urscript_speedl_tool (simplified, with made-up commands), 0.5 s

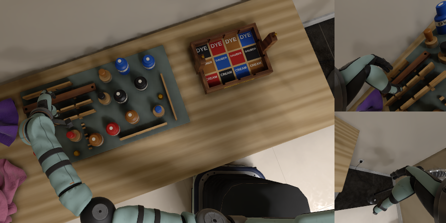R 761 925 93, 0 100 0, 31 0 95, 81, tips 13 -10 103, 18 89 104, 3 90 105. L -377 1033 148, 0 100 0, 32 0 -95, 47, tips 13 -9 105, 18 -69 106, 4 -70 105. Base. Camera 1978, 0 99 12, 100 0 0

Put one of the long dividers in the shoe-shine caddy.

right: speedl(in_tool([0.000, 0.000, 0.000, 0.00, 0.00, 0.00]), a=5)
right: rq_move(0)
right: set_thumb([0.000, 0.000, 0.000])
right: set_index([0.000, 0.000, 0.000])
right: set_middle([0.000, 0.000, 0.000])
left: speedl(in_tool([0.002, -0.002, 0.102, 0.00, 0.00, 0.00]), a=5)
left: rq_move(193)
left: set_thumb([0.000, -0.018, 0.000])
left: set_index([0.000, 0.022, 0.000])
left: set_middle([0.000, 0.021, 0.000])
set_base([0.000, 0.000, 0.000])
